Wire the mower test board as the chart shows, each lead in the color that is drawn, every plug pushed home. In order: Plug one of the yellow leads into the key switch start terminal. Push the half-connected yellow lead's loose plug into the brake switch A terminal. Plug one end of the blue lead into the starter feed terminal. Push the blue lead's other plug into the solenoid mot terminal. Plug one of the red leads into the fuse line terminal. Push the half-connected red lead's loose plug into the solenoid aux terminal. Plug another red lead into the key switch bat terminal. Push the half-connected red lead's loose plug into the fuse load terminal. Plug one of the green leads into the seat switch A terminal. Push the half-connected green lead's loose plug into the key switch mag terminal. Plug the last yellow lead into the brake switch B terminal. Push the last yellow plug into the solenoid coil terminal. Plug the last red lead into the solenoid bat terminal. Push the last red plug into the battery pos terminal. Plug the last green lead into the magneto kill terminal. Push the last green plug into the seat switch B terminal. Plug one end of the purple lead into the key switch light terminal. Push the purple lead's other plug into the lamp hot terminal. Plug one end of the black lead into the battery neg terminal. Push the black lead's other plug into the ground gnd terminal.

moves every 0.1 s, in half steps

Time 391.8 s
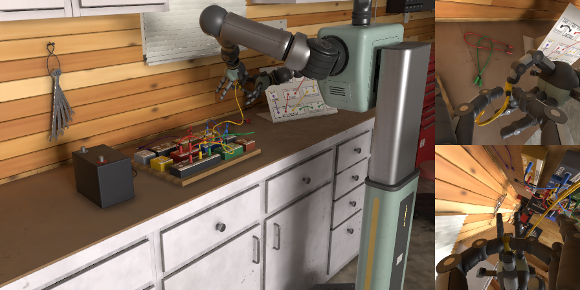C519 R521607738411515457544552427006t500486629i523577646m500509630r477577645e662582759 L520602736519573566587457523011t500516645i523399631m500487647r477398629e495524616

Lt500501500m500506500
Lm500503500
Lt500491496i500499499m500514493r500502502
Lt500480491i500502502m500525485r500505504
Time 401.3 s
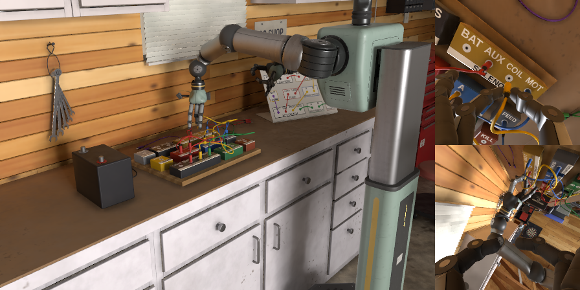C519 R538596747411515457544551427019t500481629i523602629m500518630r477603629e678574759 L475637713499600494521506598005t500511644i523422645m500489646r477422645e511542653

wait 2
L503502497
L503506497
L502508495501500502500
L502508495
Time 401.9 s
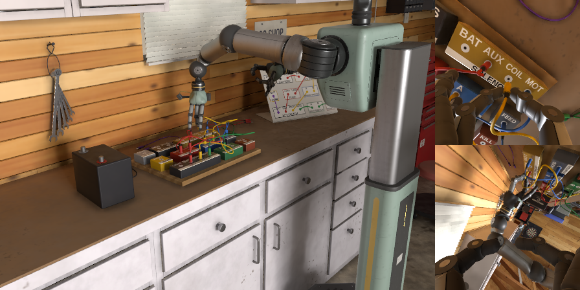C519 R538596747411515457544551427019t500481629i523602629m500518630r477603629e678574759 L475638713498600494521506598005t500511644i523422645m500489646r477422645e511542653

L502508495
L502508495
L503508497
L501510497
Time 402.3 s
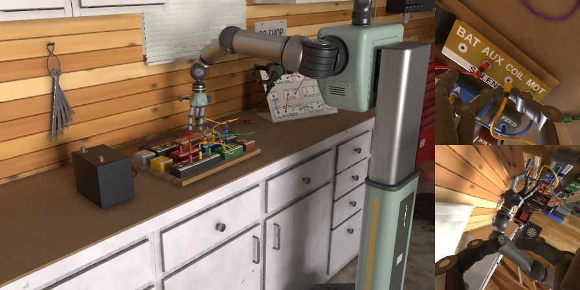C519 R538596747411515457544551427019t500481629i523602629m500518630r477603629e678574759 L475641713498600494521506598005t500511644i523422645m500489646r477422645e510543653

L500510496e501524508
L502510495e503524507
L501510493e503518507
L500510496
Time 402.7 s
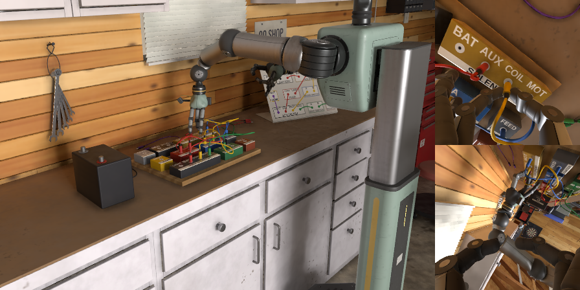C519 R538596746411515457544552427019t500481629i523602629m500518630r477603629e678574759 L475642713498600494521506598005t500511644i523422645m500489646r477422645e510546653

L500514496
L503514497
L502516495
L502518495
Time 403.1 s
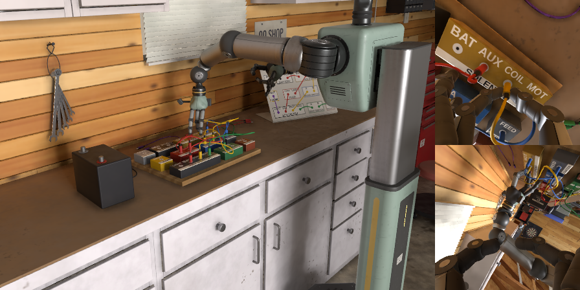C519 R538596746411515457544552427019t500481629i523602629m500518630r477603629e678574759 L475644713498600494521506598005t500511644i523422645m500488646r477422645e511547653

L500518496
L500514496
hold
hold
L502506495t500480490i500498500m500533481r500498499
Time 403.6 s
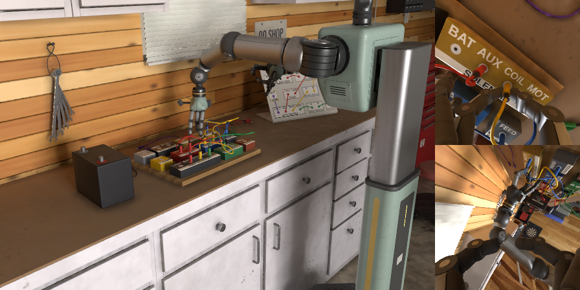C519 R538596746411515457544552427019t500481629i523602629m500518630r477603629e678574759 L475645713498600494521506598005t500511644i523422645m500488646r477422645e511548654

L502502495t500491495i500490495m500519490r500489494
L502500495t500505500i500483491m500500499r500486492
L502496495t500510501i500486492m500492500r500478486
L498494496t500511501i500487491m500491501r500485489
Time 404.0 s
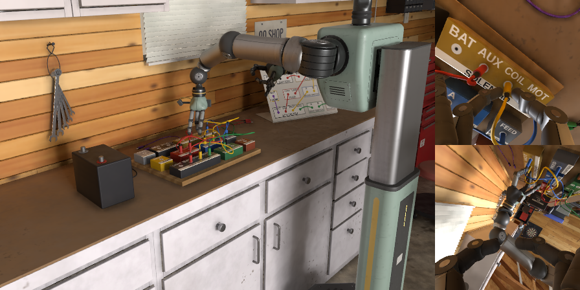C519 R537596747411515457544551427019t500481629i523602629m500518630r477603629e678574759 L475645713498600494521506598014t500517644i523406636m500485646r477404635e510548653

L495490498t500509501m500491501r500489491
L490484497503500501500t500504501m500496501
L484478498506500504500t500501500i500496496m500499500r500498498
L478466498511500506500i500496496m500501500
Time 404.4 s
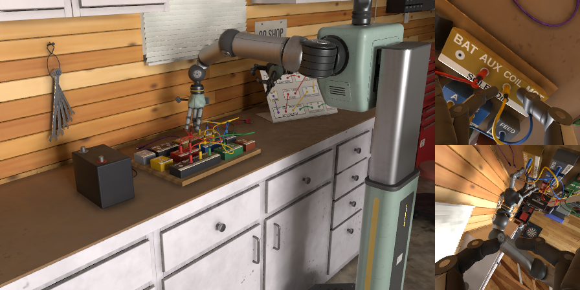C519 R538596747411515457544551427019t500481629i523602629m500518630r477603629e678574759 L472641714496600497521504598026t500522645i523401632m500479647r477402633e510546652

R500498496502500499500 L471452499515500511500t500499500
L469436498521500513500
L473426498523500514500r500497498
R500498496 L480424499523500514500
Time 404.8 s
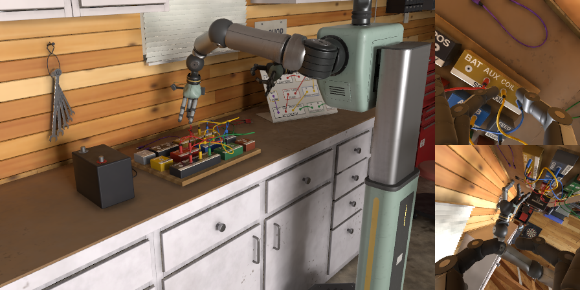C519 R538596746411516457544552427019t500481629i523602629m500518630r477603629e678574759 L465627715486598512521491597024t500522645i523402633m500480647r477402633e502536639

L487430499518500512500r500496497
L493446499512500508500r500496496
L497464499508500503500
L499484498r500497497
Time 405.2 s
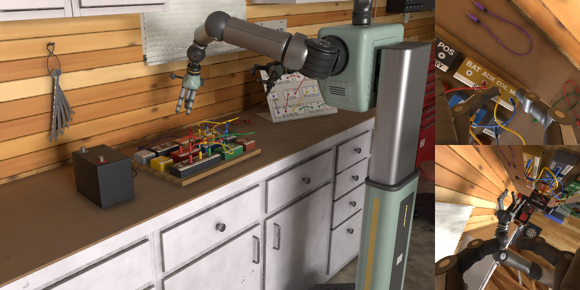C519 R538596746411516457544552427019t500481629i523602629m500518630r477603629e678574759 L464617715481596520522484596024t500522645i523402633m500480647r477401632e498529630

L499492498r500498498
hold
hold
B500500501
Lr500497498 B500500510
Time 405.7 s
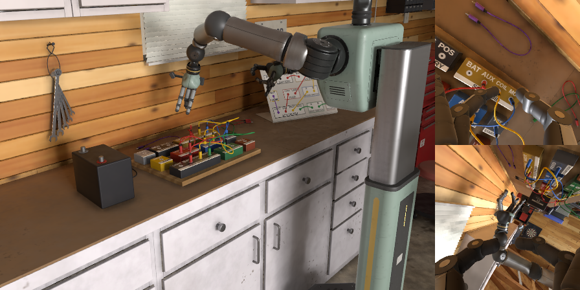C519 R538596746411516457544552427019t500481629i523602629m500518630r477603629e678574759 L463616715481596520521484596024t500522645i523402633m500480647r477402633e498529630

B501500527
Lr500496496 B501501544
B501501554
B501501559
